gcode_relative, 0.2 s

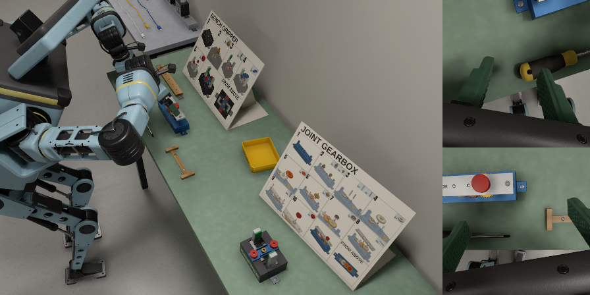R 509 -110 179, 36 15 -92, 36 -93 -1, 110. L 431 125 115, 29 -10 -95, -33 -94 0, 50. Base. Camera 366 -1253 1184, 19 65 -74, 96 -29 0

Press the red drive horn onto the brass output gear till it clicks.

T1 G91 G1 X-1.5 Y-2.2 Z1.5
